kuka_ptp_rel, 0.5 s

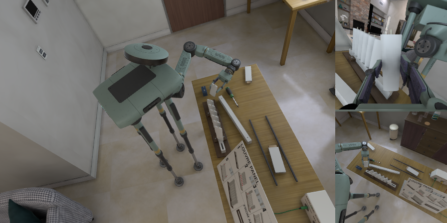R joints -37 100 104 108 1 101 90, 445 -163 978, -99 -14 -6, -16 94 29, 45. Torso joints 615. Base. Camera -185 -949 2170, 18 59 -79, 77 -58 -26

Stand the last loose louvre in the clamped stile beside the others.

PTP_REL {A1 -7.39, A2 -8.03, A3 -0.71, A4 14.76, A5 2.77, A6 -18.23, A7 10.80}
GRIP(29.0)
